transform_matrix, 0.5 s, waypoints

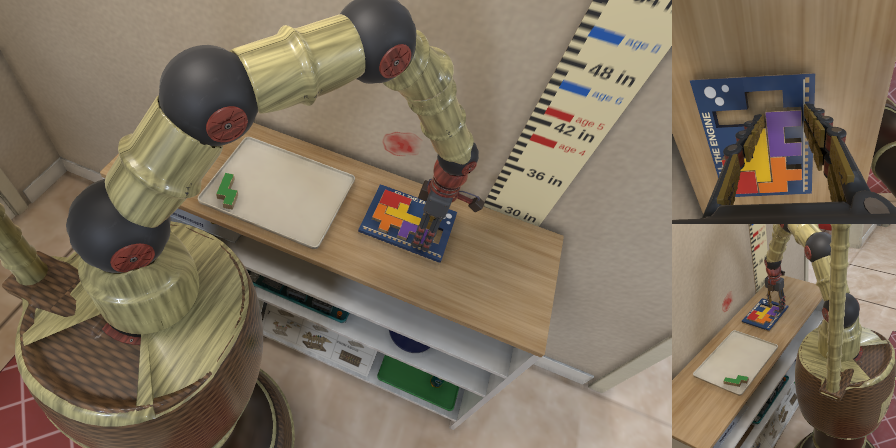R 568 -377 47, -1 1 -100, -100 -3 1, 57. Base. Camera -177 -385 1010, 56 18 -81, 41 -91 8
matrix: 0.030 -1.000 -0.009 0.568 -1.000 -0.030 0.005 -0.377 -0.005 0.009 -1.000 0.047; gripper: 0.057
base: 0.000 0.000 0.000

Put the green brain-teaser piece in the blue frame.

matrix: -0.068 -0.998 -0.009 0.561 -0.998 0.068 0.002 -0.336 -0.002 0.009 -1.000 0.077; gripper: 0.038
base: -0.001 0.000 0.000
